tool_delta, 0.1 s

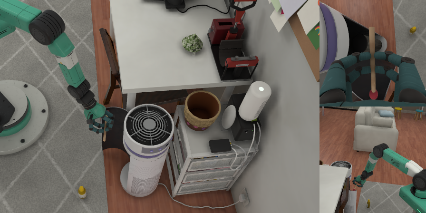R -68 1532 858, 47 83 -29, -88 48 -6, 5, tips 18 -10 130, 18 11 131, -18 10 130, -18 -10 130. Camera 1982, 10 83 54, 99 -11 0

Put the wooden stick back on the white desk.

R521483465498500492495t500517487i500472476m500476484r500524483
